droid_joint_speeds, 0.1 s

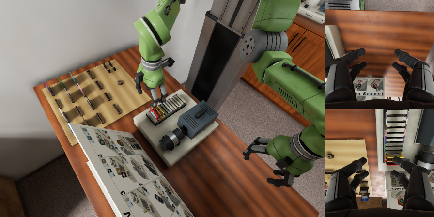R joints -38 -23 60 61 40 -120 -11, 378 34 144, 2 0 -100, -1 100 0, 59, tips 19 -37 146, 18 37 146, -18 37 146, -18 -37 146. L joints 54 -22 33 97 53 -139 -91, 259 444 150, 0 -1 -100, 0 100 -1, 67, tips 18 41 146, 18 -41 146, -18 -41 146, -18 41 146. Torso joints 810. Base. Camera 600 329 623, -39 -39 -83, -78 62 8

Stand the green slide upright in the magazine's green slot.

[0.63, -0.15, -0.12, 0.30, -0.13, 0.26, -0.77, 0.53, 0.000, 0.000, 0.000, 0.000, 0.000, 0.000, 0.000, 0.000, 0.000, 0.000, 0.000, 0.000, 0.00, 0.00, 0.00, 0.00, 0.00, 0.00, 0.00, 0.47, 0.000, 0.000, 0.000, 0.000, 0.000, 0.000, 0.000, 0.000, 0.000, 0.000, 0.000, 0.000, 0.000, 0.000, 0.000, 0.00]
